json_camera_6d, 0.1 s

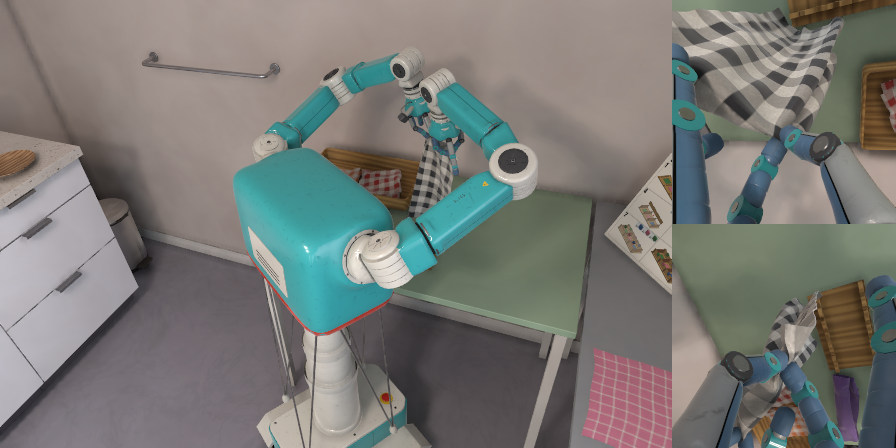R 303 -192 1366, 29 61 74, -96 23 18, 0, tips 0 -5 123, 75 0 122, 0 5 121, -76 0 122. L 262 -257 1450, 36 74 57, -92 38 9, 0, tips 0 5 124, 83 0 119, 0 -5 124, -75 0 122. Base. Camera 1095, -9 -78 -62
{"right": {"position": [0.303, -0.192, 1.366], "rotation": [0.063, 0.759, -0.648, -0.955, 0.234, 0.182], "gripper": 0.000, "thumb": [0.000, -0.005, 0.123], "index": [0.075, 0.000, 0.122], "middle": [0.000, 0.005, 0.121], "ring": [-0.076, 0.000, 0.122]}, "left": {"position": [0.262, -0.257, 1.450], "rotation": [0.147, 0.557, -0.818, -0.922, 0.376, 0.090], "gripper": 0.000, "thumb": [0.000, 0.005, 0.124], "index": [0.083, 0.000, 0.119], "middle": [0.000, -0.005, 0.124], "ring": [-0.075, 0.000, 0.122]}, "base": [0.000, 0.000, 0.000]}

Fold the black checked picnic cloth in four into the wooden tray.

{"right": {"position": [0.303, -0.193, 1.367], "rotation": [0.062, 0.758, -0.649, -0.955, 0.234, 0.182], "gripper": 0.000, "thumb": [0.000, 0.013, 0.109], "index": [0.076, 0.000, 0.122], "middle": [0.000, -0.019, 0.103], "ring": [-0.076, 0.000, 0.122]}, "left": {"position": [0.262, -0.257, 1.450], "rotation": [0.146, 0.556, -0.818, -0.923, 0.375, 0.090], "gripper": 0.000, "thumb": [0.000, -0.019, 0.107], "index": [0.085, 0.000, 0.117], "middle": [0.000, 0.024, 0.099], "ring": [-0.076, 0.000, 0.122]}, "base": [0.001, -0.004, 0.080]}
